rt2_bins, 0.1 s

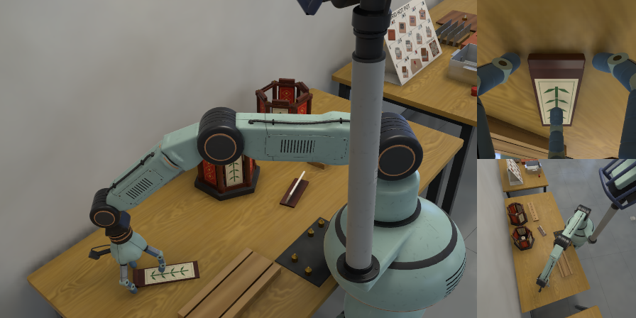R 460 406 23, -12 -14 -98, 37 -93 9, 87, tips 0 -52 147, 45 26 147, -45 26 147. Base. Camera -379 897 1069, 55 -59 -59, -75 -66 -4

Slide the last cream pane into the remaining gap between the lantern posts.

0 128 128 128 128 128 128 98 128 128 128 128 128 128 128 128 128 128 128 128
